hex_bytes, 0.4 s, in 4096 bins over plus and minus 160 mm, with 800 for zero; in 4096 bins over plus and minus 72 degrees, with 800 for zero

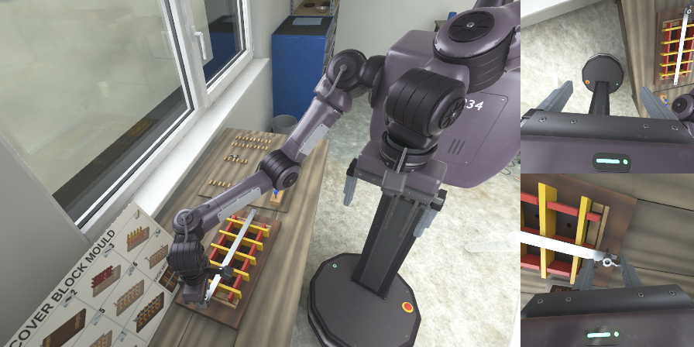R -199 758 344, 0 100 0, -3 0 -100, 41. L 191 374 306, 0 100 0, -80 0 60, 110. Base. Camera 854, -4 66 75, 100 5 0

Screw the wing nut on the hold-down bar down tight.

8077F77F87FC802D05B7E804802802800800800000800800800
